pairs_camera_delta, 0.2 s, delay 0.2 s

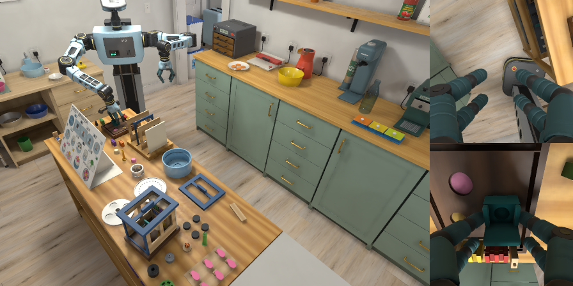R -647 -160 1795, 7 68 73, -72 -46 51, 37, tips 19 -26 131, 19 27 132, -19 38 131, -19 -38 131. L -322 -422 1794, -4 77 63, -95 17 -27, 33, tips 19 25 131, 19 -25 131, -19 -26 131, -19 26 131. Base. Camera 1100, 4 -77 -63

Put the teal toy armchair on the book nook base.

R: position x=+1 y=+0 z=+1 rotation rx=+0.8 ry=+0.8 rz=-1.0 grip=-15 thumb thumb_x=+0 thumb_y=+8 thumb_z=-2 index index_x=+0 index_y=-13 index_z=-3 middle middle_x=+0 middle_y=+1 middle_z=+0 ring ring_x=+0 ring_y=-1 ring_z=+0 | L: position x=+0 y=+0 z=+0 grip=+1 thumb thumb_x=+0 thumb_y=+0 thumb_z=+0 index index_x=+0 index_y=+0 index_z=+0 middle middle_x=+0 middle_y=+0 middle_z=+0 ring ring_x=+0 ring_y=+0 ring_z=+0 | base forward=+0 left=+0 turn_left=+0.0
